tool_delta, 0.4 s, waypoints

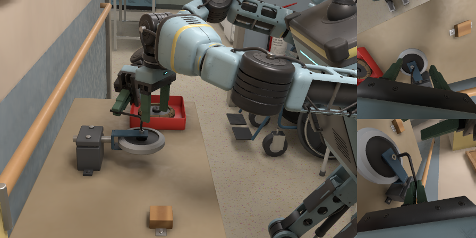R -137 436 961, -28 37 -89, -11 -93 -35, 5. L -35 411 903, 0 100 0, -50 -1 -86, 70. Base. Camera 580, 2 43 90, 100 -6 0

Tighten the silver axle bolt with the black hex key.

R499502500516503500495 L500500501
